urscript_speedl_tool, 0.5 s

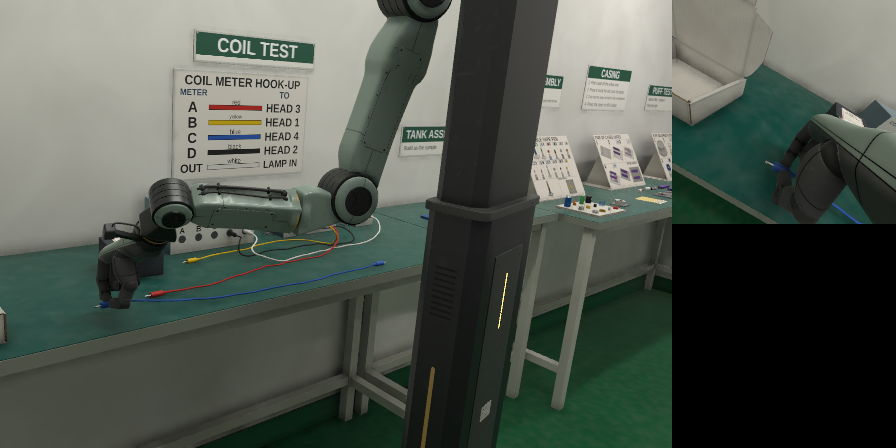R -388 477 1100, -12 99 -11, -66 0 75, 0, tips 22 43 128, 25 66 131, 8 54 76, -13 51 68. Base. Camera 510, 2 25 97, 100 -8 0

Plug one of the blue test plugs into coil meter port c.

speedl(in_tool([-0.042, 0.026, -0.033, -0.07, 0.00, 0.17]), a=5)
rq_move(255)
set_thumb([0.000, 0.000, 0.000])
set_index([0.000, 0.000, 0.000])
set_middle([0.000, 0.000, 0.000])
set_ring([0.000, 0.000, 0.000])
set_base([0.000, 0.000, 0.000])
